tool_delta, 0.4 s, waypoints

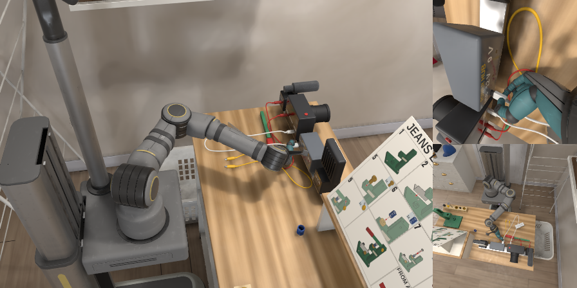R 254 971 977, 39 1 92, 3 100 -3, 0, tips 17 30 91, 16 45 93, 6 38 52. Base. Camera 1030, 0 70 71, 100 0 0

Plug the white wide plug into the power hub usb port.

R505500502492497513501t501523483i506478480 B500500500
